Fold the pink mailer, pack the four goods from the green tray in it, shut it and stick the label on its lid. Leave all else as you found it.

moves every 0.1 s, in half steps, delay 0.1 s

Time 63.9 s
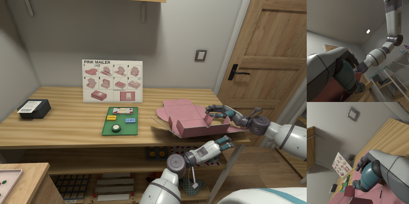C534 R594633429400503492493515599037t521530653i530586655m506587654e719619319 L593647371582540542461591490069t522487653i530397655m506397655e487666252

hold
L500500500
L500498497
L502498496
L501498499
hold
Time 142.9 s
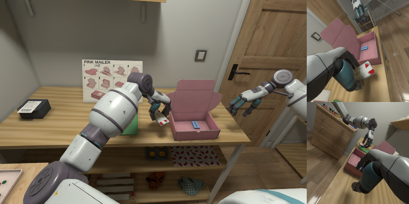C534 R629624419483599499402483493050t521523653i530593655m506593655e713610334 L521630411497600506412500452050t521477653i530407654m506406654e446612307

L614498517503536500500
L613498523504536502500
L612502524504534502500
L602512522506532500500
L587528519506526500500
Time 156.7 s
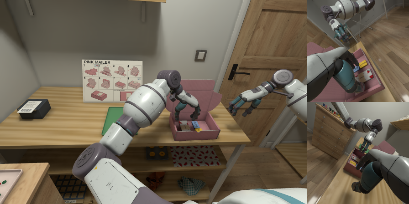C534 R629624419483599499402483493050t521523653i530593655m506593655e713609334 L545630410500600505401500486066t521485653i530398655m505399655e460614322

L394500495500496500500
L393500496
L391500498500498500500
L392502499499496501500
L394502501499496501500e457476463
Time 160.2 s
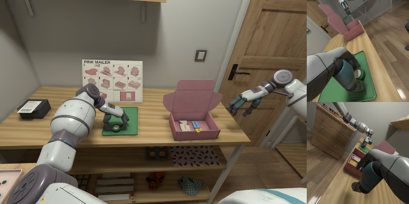C534 R629624419483599499402483493050t521523653i530593655m506593655e713609334 L456655412500600500404500472050t521478653i530407655m505407654e439607299

Lt500496500i500505500m500505500
Lt500501500i499500500m500501500
Lt500496500i500502500
Lt501491499i500504499m500501499
Lt501487498i500507499m501503499
hold
Lt500488498i500509498m500505499
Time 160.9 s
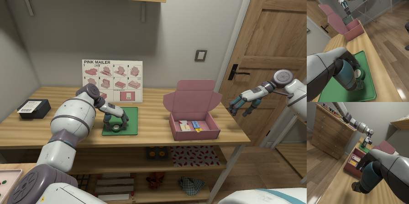C534 R629624419483599499402483493050t521523653i530593655m506593655e713609334 L456655412500600500404500472046t522476653i530409655m506409654e439607299

L500496500
L500480500
L500460500
L500452500
L500456500
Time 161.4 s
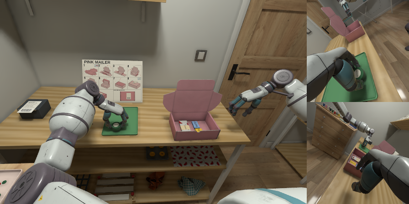C534 R629624419483599499402483493050t521523653i530593655m506593655e713609334 L456649412500600500404500472046t521476653i530409654m505410654e438605299

L500474500
hold
hold
hold
L521462500500502500500
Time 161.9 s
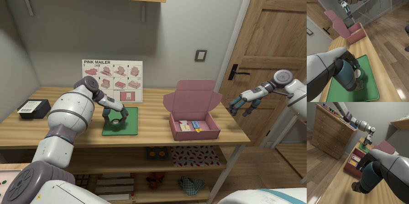C534 R629624419483599499402483493050t521523653i530593655m506593655e713610334 L456645412500600500404500472046t521476653i530409654m505410654e437604300

L547430499500504500500
L577436496503506500500e498488507
L600468492503506500500e502502506
L610486491503506500500
L610488491501506499500
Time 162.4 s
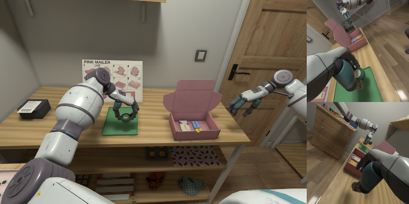C534 R629624419483599499402483493050t521523653i530593655m506593655e713610334 L477633411499600502403499477046t521476653i530410654m505410654e438603301

L611488490501506499500
L611488490503506500500
L612488491504506499500
L612488494503506497500
L611490498504506499500e530512534
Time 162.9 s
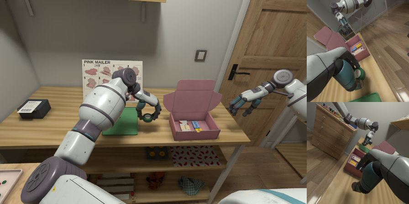C534 R629624419483599499402483493050t521523653i530593655m506593655e713610334 L506630409499600504402500482046t521476653i530410654m505410654e444609307

L610494504503506500500
L611496511504506499500
L611498517504504499500
L611498520506504500500
L609498521506504500500
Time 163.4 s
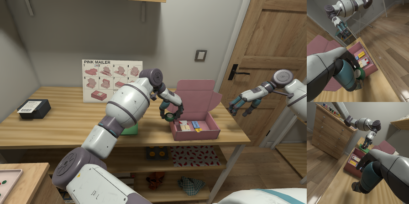C534 R629624419483599499402483493050t521523653i530593655m506593655e713610334 L536629413498600508401500486046t521476653i530410654m505410654e457612320

L609502521507504499500
L602508519
L572536511504502499500
L535566506
L510578502
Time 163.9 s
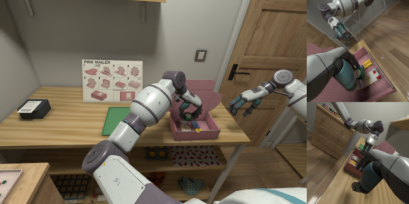C534 R629624419483599499402483493050t521523653i530593655m506593655e713610334 L558637417498599511401500489046t521476653i530410654m505410654e469618328

L500568500
L499560499
L500550500t501491499i499506500m500503500
L500530500t500497500i500502500m500501500
Lt500501500i500500499m500500499
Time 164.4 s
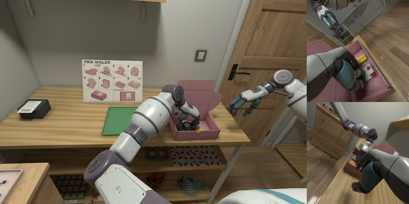C534 R629624419483599499402483493050t521523653i530593655m506593655e713610334 L558651417499599512401500489047t521477653i530409655m505410655e471624324

Li500500499m500499500
Li500499500m500499500
Lt500501500i500499500m500498500
Lt500503500i500497500m500497500
Lt500506500i500493500m500493500
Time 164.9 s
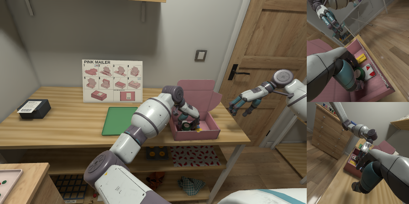C534 R629624419483599499402483493050t521523653i530593655m506593655e713610334 L558651417499599512401500489051t521479653i530407654m505407654e470624324

Lt500504500i500495500
hold
Li500499500m501499500
hold
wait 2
R484486506509490498500m500499500 L500452500e492476515
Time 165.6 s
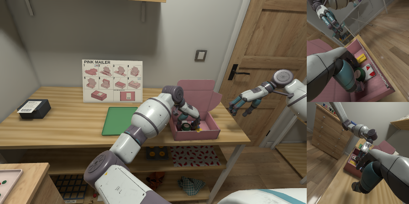C534 R629624419483599499402483493050t521523653i530593655m506593655e713610334 L558651417499599512401500489061t521483653i530401654m506402654e470624324

R467472514516480494500t500501500i500499500 L496406501501502501500t501498500i500502500m500502500
R456464517520476493500e471476539 L480384502503504500500t500494500i500505500m500505500
R457468514520478493500 L463402498501510499500
R459466515520478493500 L436416498506516498500t500495500i500504500m500504500
R461468516519476494500t500499500i500501500m500501500 L414432499510524499500t501494499i500503500
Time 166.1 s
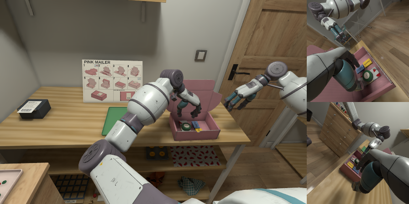C534 R619616423487598513405491471048t521524653i530592655m506592655e706605343 L550626417500599515400501496051t521478653i530406654m506406654e465612328

R463472522517476495500 L401440500510528499500t500501500i500500501
R467476529519476497500 L401442502510528499500t500501500i500501500
R478488538514472498500t500499500m500501500 L407450510510530499500
R489498547510470502500 L421458522511532498500i499500500m500499500
R495506555505470503500 L445478543509536498500t500501500i500498500
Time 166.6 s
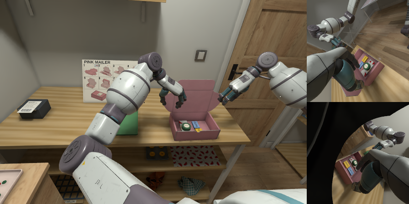C534 R612611432484596523415498448051t521523653i530593655m506594655e695600352 L526611419508596525403502523049t521477653i530408654m506407654e456604325

R497510556505472503500t500501500m500499500 L472500562506538498500t500500501i500499500
R482510546505476503500 L497512569506536498500t500500501
R464508532504482502500 L516512563506532498500t500499500
R447502512503490500500 L544508541504520499500
R443500499501496499500 L565504520503508503500t500500499
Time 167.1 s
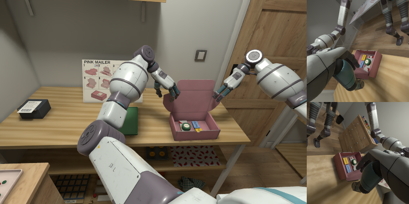C534 R605613443476595522427497432049t521523653i530593655m506593655e681596361 L527613434519595526413503550049t521477654i530407654m506407654e468599338

R463500495 L549502504503502503500
R487498498 L520498501
L503502500
hold
L500502500
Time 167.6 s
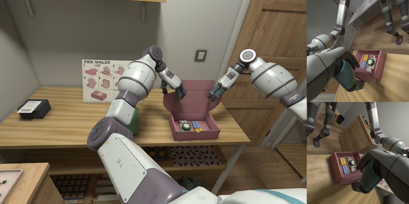C534 R600613442477595522427498432049t521523653i530593655m506593655e679597362 L533613435518595527414502551050t521477653i530407654m506407654e471599340

hold
R500498497
R500496494
hold
hold
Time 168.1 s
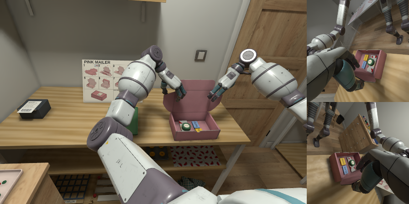C534 R600613441477595522427498432049t521523653i530593655m506593655e679597361 L533613435518595527414502551050t521477653i530407654m506407654e471599340

hold
R496500496499514499500t500502500i500498500m500497500e515502492 L506502498499486501500t500498500i500502500m500502500
R492502491497528497500m500499500 L510502494497472503500t500500501i500500501m499500500
R494502487497534497500t501511499i500493499m500496499 L509500489496466504500t501492499i500505499m500502499e476510479
R495500486496536498500t501515497i500491498m500496498 L506500489496464501500t501482497i500511498m500506499e473508479
R498500489496536498500t502521496i499488498m500493498 L503500492496464501500t503471493i500518496m500510498
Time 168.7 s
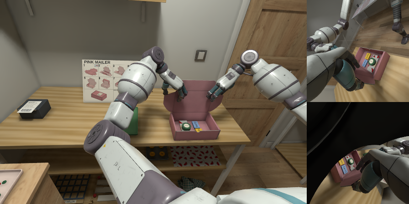C534 R599613440484596524415499447042t521528653i530589654m506591654e684599358 L534613433510596527406501533045t521474653i530410654m506407654e467601336

R496500490496534498500t502518496 L506502492496464501500t503473493i500515497
R495502491496536498500t503516497i500492499m500492499 L507502493496464501500i500511498m500511498
R492500491496536498500t502511498i500496500m500493500 L510500491494464500500t501491498i500503500
R489500491494536500500t501505499i500499500 L513500491494466500500t500500501i500498501m500505500
R489502491494536500500t501502500i500502501 L512500492494466500500t500503502i500496502m500502501
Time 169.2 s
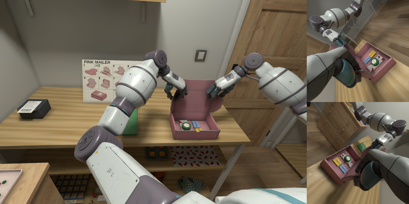C534 R598613437494597524403500477019t521541651i530576652m506584654e689602355 L536614431501597524400500501009t522453649i530428651m506419652e463604332

R488502489494534500500t501499500i500503501m500499500 L515500492494466500500t500505502i500495502m500499501
R485502489494534500500t501496501i500504501e512502492 L517500493494464500500t500507502i500494502
R477502486494534500500t502494502i500505502m499502501 L525502492494466500500t501509502i500493502m499497501
R470502484497530500500t502497501i500502501m499501501 L532502491497470500500t502503501i500497501m499499501
R463502485503516500500t503501501i500502501m500502501 L542502493503484500500t502497500m499498501
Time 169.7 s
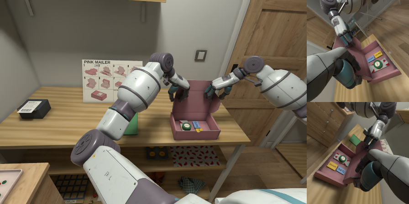C534 R595614434502598519400500509030t519532653i529582654m506582654e691604353 L540614429494598518405499470026t519466653i530419654m506420653e462605330

R464502489507502499500t503512498i500496499m500498500 L537502497508498501500t503489498i500505499m500500501
R499500499504490499500t504520495i500491497m500496498 L501502499506510500500t503484497i500507498m500501500
R538500507499482501500t503520495i500491497m500495498 L460500500499518499500t503486497
R549498513499474501500t500497501i500503501m500501501 L450498504499526499500t502494499i500502500
R535500512503466500500t499487503i500508503m500504502 L464498508503534500500t501505501i500496501m500498500
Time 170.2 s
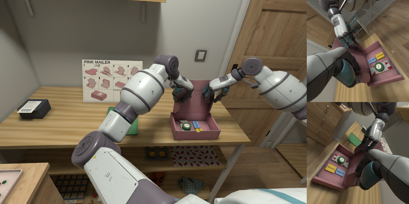C534 R595614433501598521400500505009t523546650i529574652m506578653e692603352 L540614428495598520403500474011t521455651i530425653m506421654e461605329

R523498514506462500500t499484503 L475496508506538500500t500511502i500493502m500497501
R518496514507464502500 L483496507506536500500t499511502m500497501
R508496509504476502500t500499500 L491498505503522500500i500496501
Rt500502500 L497500503501508501500
Rt500503500 L500500500t500501500
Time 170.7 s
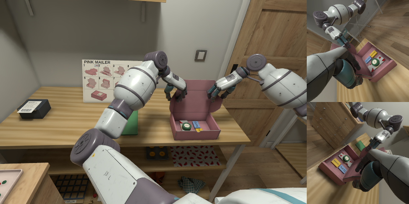C534 R599613436493597525403499478031t521531653i529582655m506582655e691602354 L535613430501597525400501501028t521466653i530418655m506418654e462604331

hold
R501494499t500499500i500502500m500501500 L500496500i500499500m500499500
R502458493501500499500t500496500i500505500m500505500 L500478497t500504500i500496500m500495500
R500422484503498497500t500499500i500501500m500501500 L500458494t500508500i500492500m500492500
R491428468512492495500t500497500i500503500m500503500 L501444492m500493500
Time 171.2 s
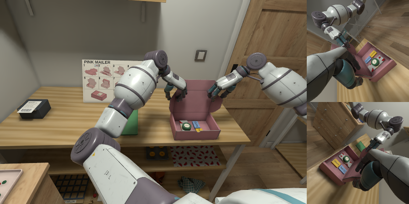C534 R599607435494597525403500477034t521531653i529585655m506585655e691598355 L535610430501597525400500501033t521469653i530415655m506415655e462602332

R480462453520484493500t500496500i500503500m500504500 L501444492
R476496449525478492500m500504500 L504446496499498499500
R475510450525476492500 L507444502497496497500
R476520452525476492500t500499500e519510486 L508448506498496494500e505472517
R476520452527478492500 L511448509498496494500
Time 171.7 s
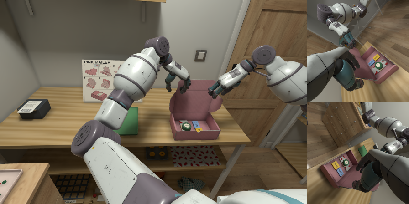C534 R594601424495590543408512463041t521527653i530588655m506589655e695599353 L536595429502597525400502499044t521474653i530409655m506410655e463595336

R476516457529480493500 L512448511498494494500
R474516464528480499500 L515448511496494493500
R473516476531482505500 L518450514496494493500
R474516486531484508500 L520454520496494496500
R476512491531486510500 L527464527496494498500
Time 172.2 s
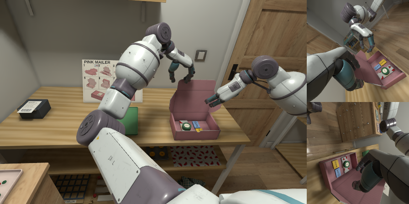C534 R587605416487575565416526453041t521527653i530588655m506589655e700605347 L540582432507597522401508494044t521474653i530409655m506410655e467589342

R476510497532486515500 L533476532493496501500
R476510500532486518500 L537488536491498505500
R474510504532488518500 L539494541493500507500
R474510507530488519500 L540498542494500508500
R475510508530488519500 L539504541494500508500
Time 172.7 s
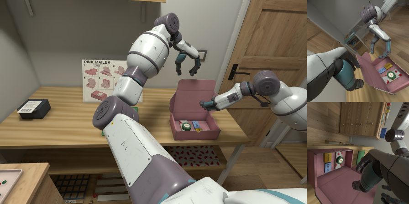C534 R579607416470551580418529451041t521527653i530588655m506589655e703615338 L549577441503599515400505491044t521474653i530409655m506410655e480580352

R477510510530490519500 L533510532493500507500
R477510510532490518500 L528522523493500504500
R474510513533488519500 L516532512494500502500
R472510520531488520500 L508538503496500501500
R471510531530490519500 L504538499497500500500
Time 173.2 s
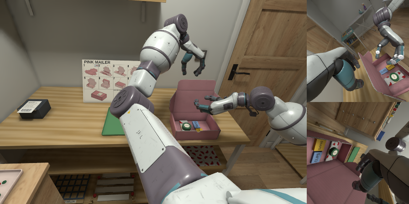C534 R572608420455521587418529450041t521527653i530588655m506589655e703625330 L556583447499600508400500491044t521474653i530409655m506410655e488579356

R471510539532490518500 L506540498496500498500
R470510545532490518500 L507540499494500500500
R474508547529490517500 L507538499494500500500e500512497
R485506532518494511500 L503522500
R494502511507498505500
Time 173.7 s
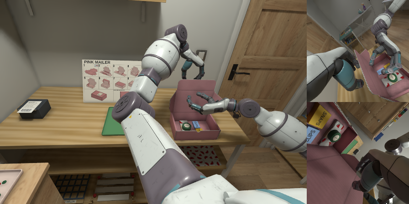C534 R564609430446491584418529450041t521527653i530588655m506589655e698630330 L558593447500600503400500491044t521474653i530409655m506410655e489583356

hold
hold
L501502499
hold
hold
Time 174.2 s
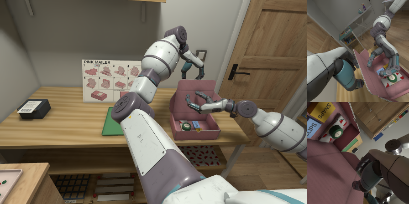C534 R564609431446489583418529451041t521527653i530588655m506589655e698630330 L558593446500600503400500491044t521474653i530409655m506410655e489583355

R500502500
L500498500
hold
hold
hold
R499502501 L499502487
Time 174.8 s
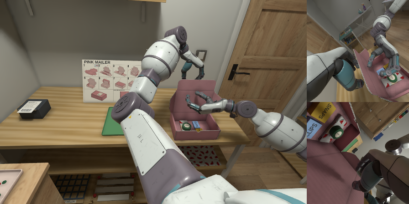C534 R564609431446489583418529451041t521527653i530588655m506589655e698630330 L558593447500600503400500491044t521474653i530409655m506410655e489583356

R499504501 L502502475503500500500
R500504500 L502502466511500501500
R500504500 L502502466517500501500
R500504503 L502508466523500501500
R498506504 L503512468527500500500
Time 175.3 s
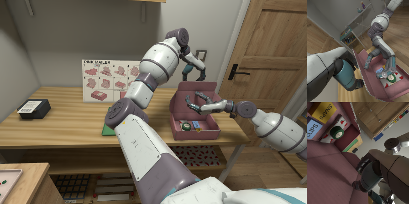C534 R564610430446489583418529451040t520528653i530588655m506589655e698631329 L558593440499599513400500491044t521474653i529410655m506410655e480589350

R500506506t502499500 L502520469531500502500
R498506507 L502528472532502503500
Rt505498501 L503534476535502504500
R498506504t505497501 L503540482532502503500i502498500
R509508476t506496501 L499536487525502504500
